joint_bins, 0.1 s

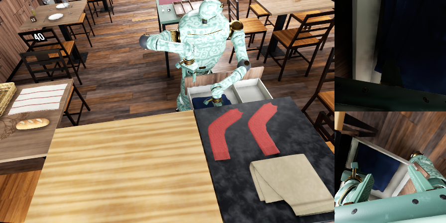R joints 137 41 -106 110 -102 104 -97, 508 -173 918, 1 0 -100, -77 -64 0, 76. L joints 82 4 -80 65 77 -94 0, 636 6 644, 26 1 -97, -97 0 -26, 0. Torso joints 146. Base. Camera 1580 -350 1780, -68 0 -74, 10 99 -9

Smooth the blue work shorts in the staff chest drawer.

128 128 128 128 128 128 128 175 127 130 129 127 126 132 124 3 128 128 128 128
